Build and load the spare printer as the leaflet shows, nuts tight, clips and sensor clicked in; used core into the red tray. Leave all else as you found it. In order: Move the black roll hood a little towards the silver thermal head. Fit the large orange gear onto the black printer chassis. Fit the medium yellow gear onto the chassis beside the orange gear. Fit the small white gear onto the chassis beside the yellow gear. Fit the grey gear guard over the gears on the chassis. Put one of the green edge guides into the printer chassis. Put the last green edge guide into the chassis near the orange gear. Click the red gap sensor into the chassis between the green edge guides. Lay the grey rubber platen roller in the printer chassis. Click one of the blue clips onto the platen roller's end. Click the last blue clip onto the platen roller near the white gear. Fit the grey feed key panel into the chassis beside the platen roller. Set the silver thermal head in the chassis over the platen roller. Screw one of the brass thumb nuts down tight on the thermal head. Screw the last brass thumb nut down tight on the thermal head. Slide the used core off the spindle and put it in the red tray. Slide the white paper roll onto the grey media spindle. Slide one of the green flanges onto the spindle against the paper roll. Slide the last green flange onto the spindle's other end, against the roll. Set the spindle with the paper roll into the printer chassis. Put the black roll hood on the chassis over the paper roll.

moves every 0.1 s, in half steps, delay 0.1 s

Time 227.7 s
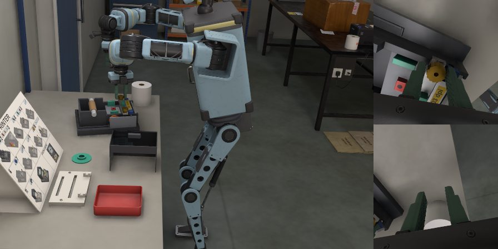C526 R412697806500600501500499600030e461640865 L435718751500600500590500544026e454634683

hold
L500500500500508500500
L500500500500544500500
L500500500500584500500
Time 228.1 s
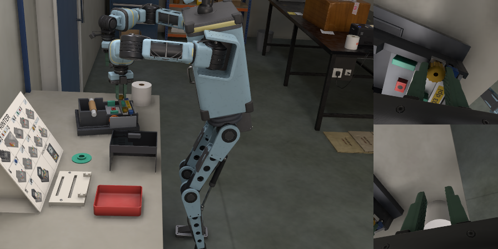C526 R412697806500600501500499600030e461640865 L435719751500600500592500538025e454634683

L500500500500604500500e499502498
L498500501502606499500
L498500501502606499500
L498500501502606499500e500502500
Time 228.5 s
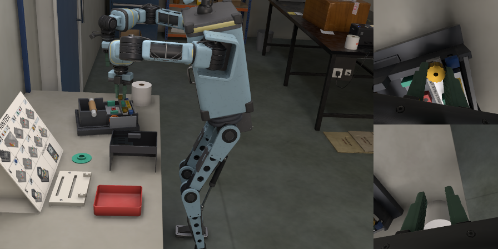C526 R412697806500600501500499600030e461640865 L435719751500600500593500464025e454635683

L500500500502608499500
L500500500500608500500
L500500500500606500500e500502500
L500498500500606500500
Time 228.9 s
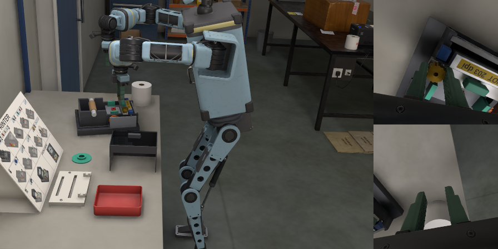C526 R412697806500600501500499600030e461640865 L434719751500600500539500408025e454637682

L501498502502608499500
L501498502502608499500e500502500
L501498502502608499500
L500500500500608500500
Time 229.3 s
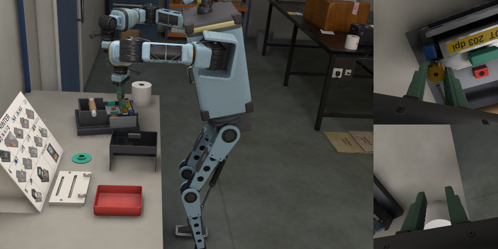C526 R412697806500600501500499600030e461640865 L434719751500600500462500407026e454637682

L500500500502608499500e500502500
L501500502502602499500
L500500500500566500500
hold
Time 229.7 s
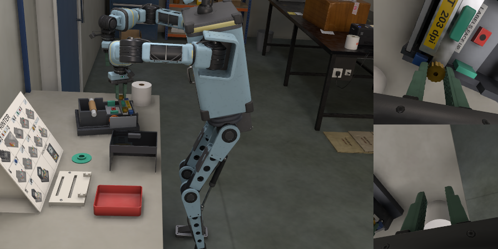C526 R412697806500600501500499600030e461640865 L434718751500600500410500457025e454638682

L500500500
hold
L500500500500502500511
hold
hold
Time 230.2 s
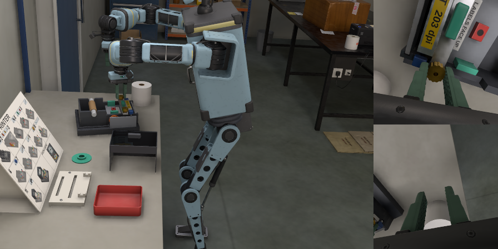C526 R412697806500600501500499600030e461640865 L434718751500600499408500461030e454638682

hold
L500500500500494500500
L500500500500474500500
L500500500500458500500
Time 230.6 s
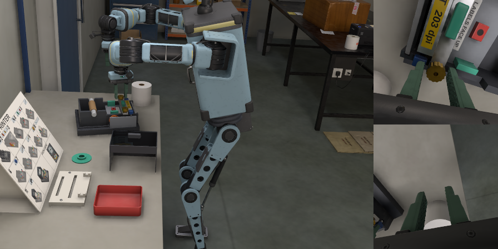C526 R412697806500600501500499600030e461640865 L434718751500600500408500460035e454638682

L500500500500468500500
hold
hold
L500500500500500500464
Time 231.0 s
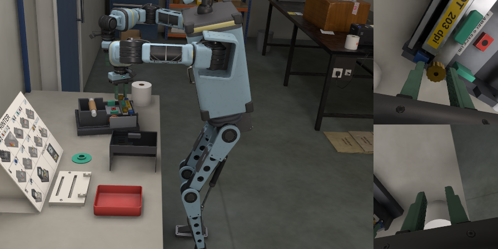C526 R412697806500600501500499600030e461640865 L434718751500600500419500442035e454639682

hold
hold
hold
hold
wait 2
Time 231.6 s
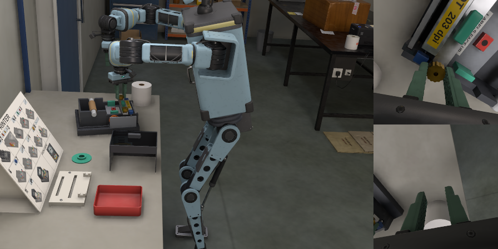C526 R412697806500600501500499600030e461640865 L434718751500600500419500442025e454639682

hold
L500500500500504500500e500492503
L500500500500526500500
L500500500500544500500
L500500500502534499500
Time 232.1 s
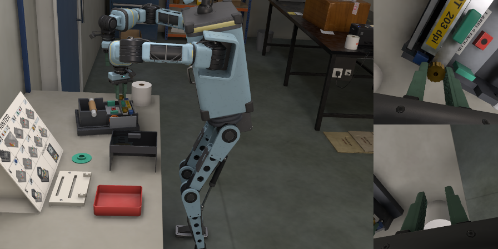C526 R412697806500600501500499600030e461640865 L434718751500600499415500448025e454638682

hold
hold
L500500500500502500500
L500500500500502500511
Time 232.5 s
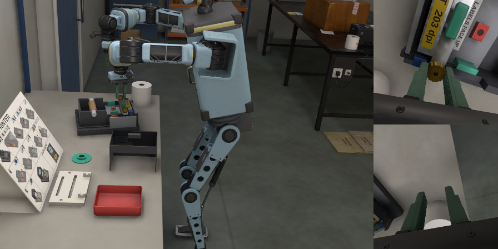C526 R412697806500600501500499600030e461640865 L434718751500600500408500461024e454638682

hold
hold
hold
L500496500
L500470500500498500500
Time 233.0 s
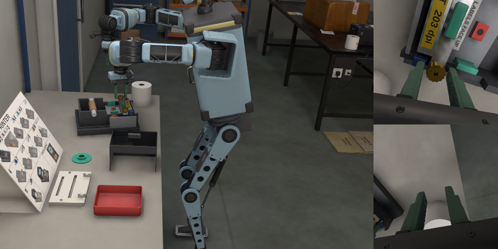C526 R412697806500600501500499600030e461640865 L434718751500600500408500462035e454638682

L497444497500490500500
L487444488500464500500e505462488
L479460478500436500500e505468485
L474478475500422500500e504484486
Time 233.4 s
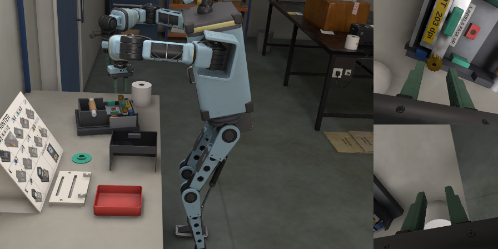C526 R412697806500600500500500600030e461640865 L433709750500600500413500451035e455633680

L474494475500420500500e502494487
L472502476498418501500e502496490
L472504474497418500500e502498490
L471502475500420500500e502498490
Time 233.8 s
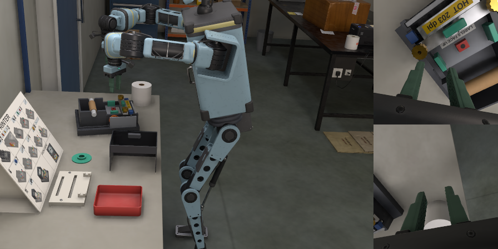C526 R412697806500600501500499600030e461640865 L428707745500600500456500410035e456630677

L474502475500420500500e502498490
L474504475498418501500e502500493
L474504475498418501500e502500493
L472504476500420500500e502498493
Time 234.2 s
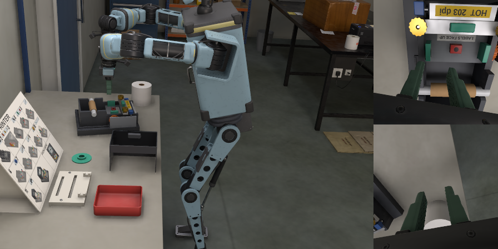C526 R412697806500600501500499600030e461640865 L422708739500600500515500401035e456630675

L474504475500420500500e500498494
L472504474498418501500e502500496
L474502475498418501500e502500496
L474504475500420500500e500498497
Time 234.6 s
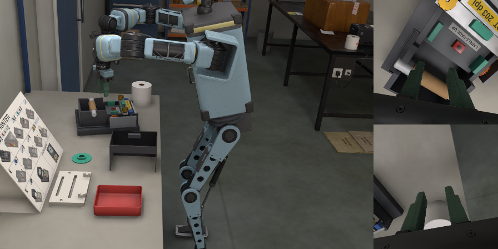C526 R412697806500600501500499600030e461640865 L416708734500600500569500428035e456630674

L474506475500420500500e499502498
L472502476500420500500e502500499
L472502476500420500500e500498503
L475506477498424501500
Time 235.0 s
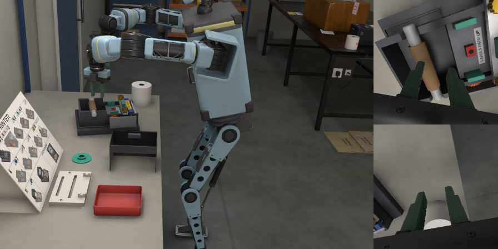C526 R412697806500600500500500600030e461640865 L410709729500600500598500480035e457630673

L479504481498434501500
L487498488500462500500
L496500495500488500500
hold
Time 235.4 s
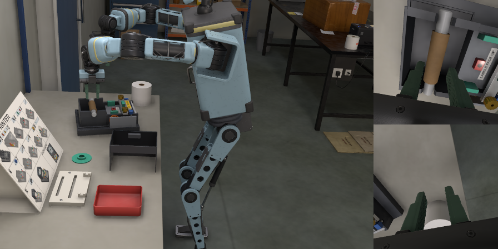C526 R412697806500600501500499600030e461640865 L405710725500600500597500526035e457630673

L501500502500500500500
L500504500500500500513
L500520503
L498536504
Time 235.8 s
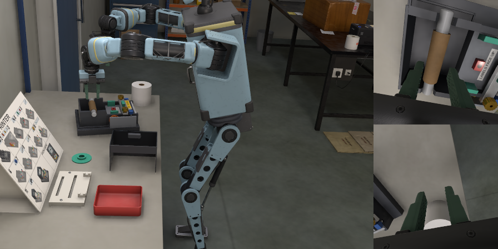C526 R412697806500600501500499600030e461640865 L405710725500600500596500527045e457630673

L498540504
L498534501
L500530500
L502526499e498510507
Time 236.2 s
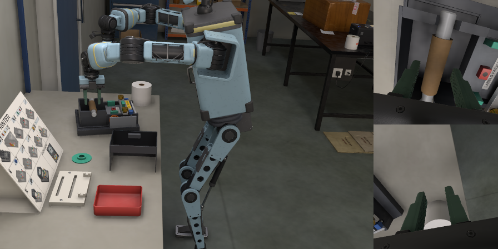C526 R412697806500600501500499600030e461640865 L405718725500600500596500526048e456635675

L502526499e498508507
L498522501
L500516500
L500504500
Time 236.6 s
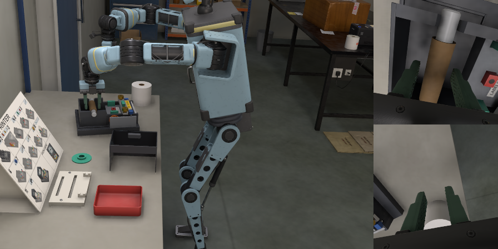C526 R412697806500600501500499600030e461640865 L405723725500600500596500526048e455638676

hold
hold
R500500500500500500520 L500500497500500500479
L502500496
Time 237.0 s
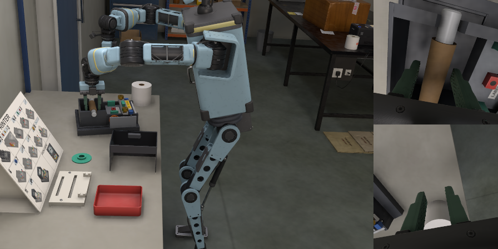C526 R412697806500600501500499600030e461640865 L405724725500600500596500526047e455638676

hold
hold
L499498498
R499498498497500500500 L499494498
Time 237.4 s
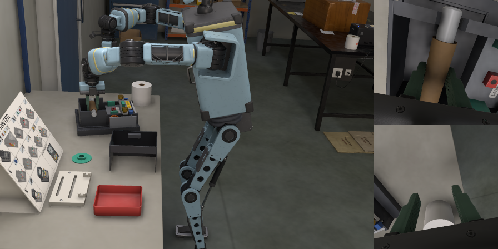C526 R412697806500600501500499600050e461640865 L406724725500600500596500526030e455638675

R498486491482500500500 L500470500
R494472484465498499500 L500444500
R493464480453498498500 L498426501
R492460475448498497500 L501424504e506456495
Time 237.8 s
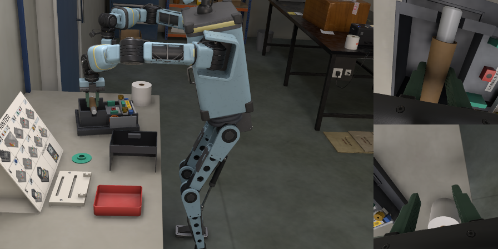C526 R411694804501599487500513599050e463641868 L405717724500600500596500526030e456635674

R492458475448498497500 L500420516500504500500e504454505
R491454477448498497500 L501418526500506500500e503456513
R491454477446500499500 L501422536500508497500e502460524
R492452478446500499500 L501420541500510500500
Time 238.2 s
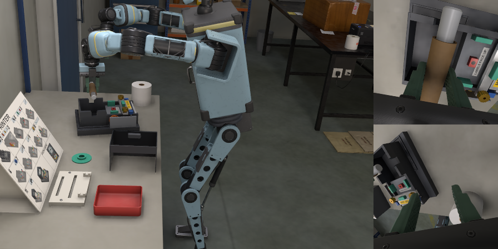C526 R410685799503587451499549587050e467645874 L406700727500600500597500524030e457625674

R493454480449498499500 L502422546500510500500
R490452479448498500500 L501422544500510500500
R490450479446500499500 L499422545500510500500
R492450481448500497500e508532501 L501422544500510500500
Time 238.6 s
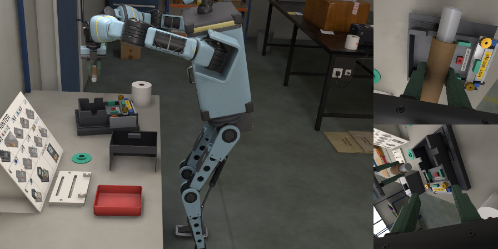C526 R407673793504557418499582557050e471654877 L406681738500600500599500516030e457616683

R492450481448500500500e505532496 L502422546500512500500
R492450478448500500500e502542490 L502422546500512500500
R492450472449498499500e498560476 L501428541500510500500
R493452461452498499500e493570461 L501436536500508500500
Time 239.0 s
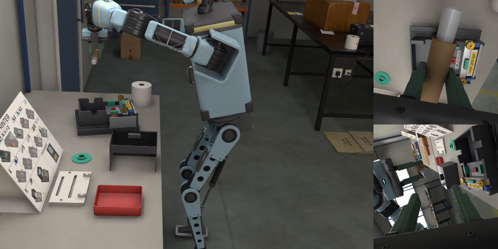C526 R406663790504526404500597526050e472660876 L406666747500600500600500508030e458612691

R496468449465500499500e491564455 L500460521
R500484445483500499500e489550457
R502494462494500500500e492528472
Re499510490 L502500499
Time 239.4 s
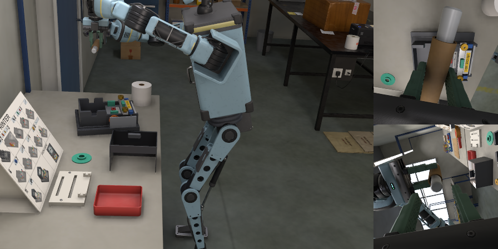C526 R405656780505501400500600501050e470673867 L406657752500600500600500505030e459609697

hold
hold
hold
hold
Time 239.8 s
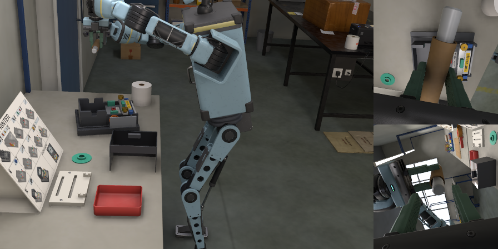C526 R405655778505500400500600500050e469674866 L406657752500600500600500505030e460609697

L499500498
R500502500 L497500500
hold
hold
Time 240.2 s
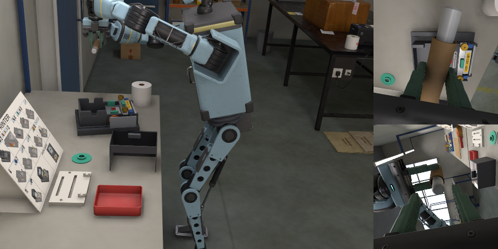C526 R405655778505500400500600500050e469674866 L406657751500600500600500505030e459609697

hold
R501502483500502500490
R502506469
R503506463
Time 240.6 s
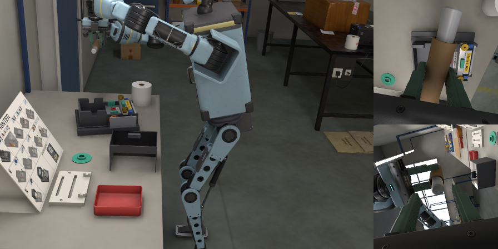C526 R405656776504500400500600500041e469675864 L406657752500600500600500505030e459609697

R501502465
R501500465
R502500469
R502500480
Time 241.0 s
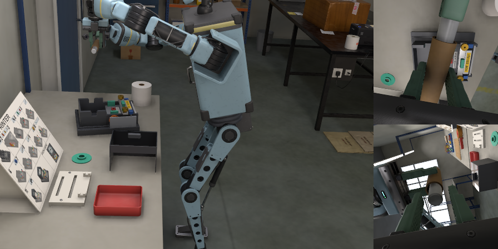C526 R405657769504500400500600500040e468676862 L406657751500600500600500505030e459609697

hold
hold
hold
hold
hold
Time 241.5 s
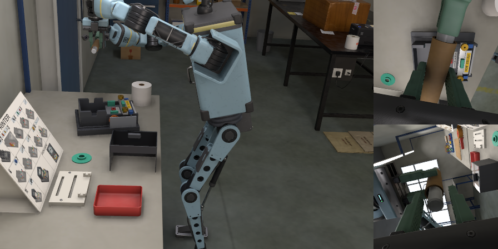C526 R406657767504500400500600500040e467676860 L406657752500600500600500505030e459609697

R501498502
hold
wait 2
R500500500500502500460
hold
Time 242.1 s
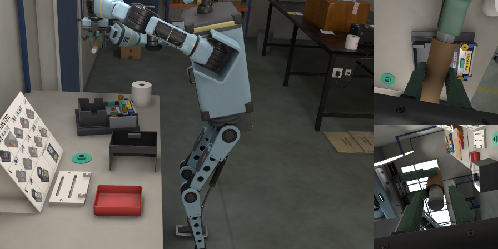C526 R406656767504500400500600500040e467676861 L406657751500600500600500505030e459609697

hold
hold
hold
hold
L501500483
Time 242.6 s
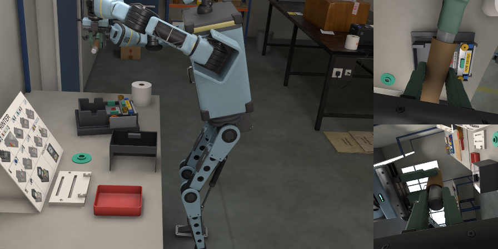C526 R406656767503500400500600500021e467676861 L406657751500600500600500505030e459609697

L504502455
L503504429e507490434
L504502415e511486427
L506500411
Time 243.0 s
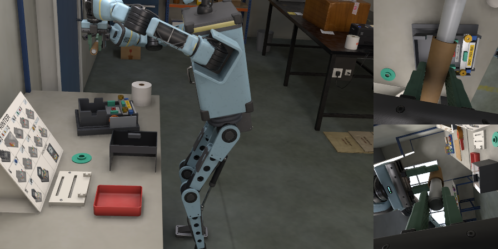C526 R406656767503500400500600500021e467676861 L407658738500600500600500505030e461607684

L506500411
L503500411
L503498411e522498434
L506500408e525496437
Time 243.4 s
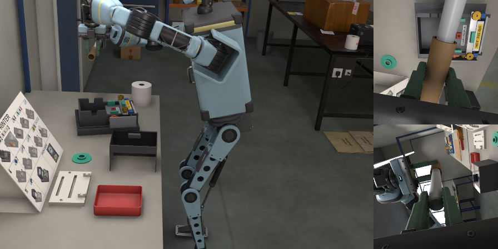C526 R406656767503500400500600500021e467676861 L407658721500600500600500505030e464607671

L509504408499496498500
L515516406499488498500
L523532401500478500500
L531542397500470500500e548516417
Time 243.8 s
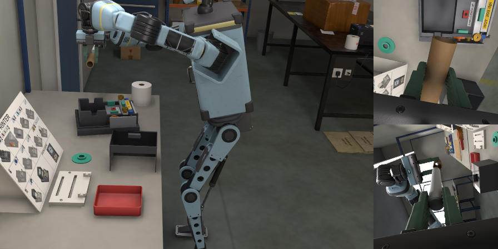C526 R406656767503500400500600500021e467676861 L410660701500600500599500511030e470608656

L535546399500468500500e550518423
L536544401499466498500e551520430
L535546399499466498500e557528431
L535546399500466500500e556530436
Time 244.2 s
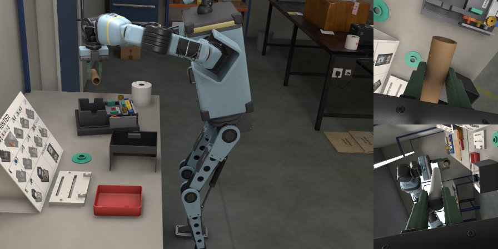C526 R406656767503500400500600500021e467676861 L418670679500600500594500535030e480613639

L535546399500466500500e557528444
L535548399499466498500e557532449
L535544399500466500500e558532454
L535548399500466500500e559534458
